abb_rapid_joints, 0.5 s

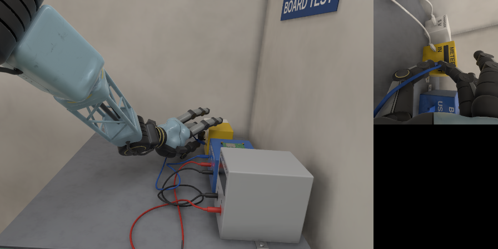R joints 50 99 54 91 -38 -35 -31, 945 -45 61, 94 24 -26, 32 -24 92, 2, tips 0 -14 175, 30 94 176, 0 12 178, -30 95 176. Torso joints 687. Camera 413 -744 378, 55 79 -29, 83 -55 7
MoveAbsJ [50.0,98.7,54.1,90.6,-37.5,-35.4,-31.3], vmax, fine, tool0;
g_MoveTo 2.4;
Set_thumb [0.0,-13.8,175.3];
Set_index [30.3,94.0,176.0];
Set_middle [0.0,11.8,177.8];
Set_ring [-30.3,95.0,175.9];
Set_torso [686.6];

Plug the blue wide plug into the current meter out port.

MoveAbsJ [43.6,95.1,50.9,93.5,-17.6,-51.3,-41.9], vmax, fine, tool0;
g_MoveTo 0.0;
Set_thumb [0.0,-1.4,169.7];
Set_index [30.3,94.6,175.9];
Set_middle [0.0,-7.8,168.3];
Set_ring [-30.3,95.6,176.0];
